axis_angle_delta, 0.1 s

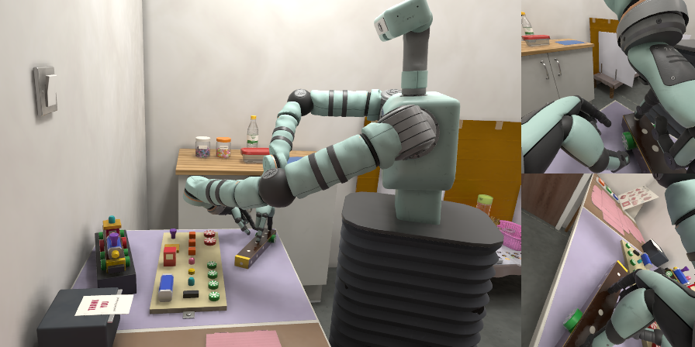R 391 111 38, 0 0 -100, 12 99 0, 57, tips 13 -10 103, 13 83 106, 6 36 62. L 441 81 32, -70 8 -71, 2 99 10, 27, tips 12 -12 104, 12 -67 106, 6 -37 61. Base. Camera 145 1145 517, 24 -93 -27, -96 -26 5

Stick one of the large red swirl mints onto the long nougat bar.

right position: 0.0 -0.2 -0.6; rotation: -0.99 0.08 -0.15 1.5; gripper: 4.2; thumb: 0.0 0.0 0.0; index: 0.0 -0.8 0.1; middle: 0.0 0.1 -0.1
left position: 2.2 0.9 0.9; rotation: -0.13 -0.06 0.99 7.8; gripper: 2.8; thumb: 0.0 0.1 0.0; index: 0.0 0.0 0.0; middle: 0.0 0.0 0.0
base: 0.0 0.0 0.0
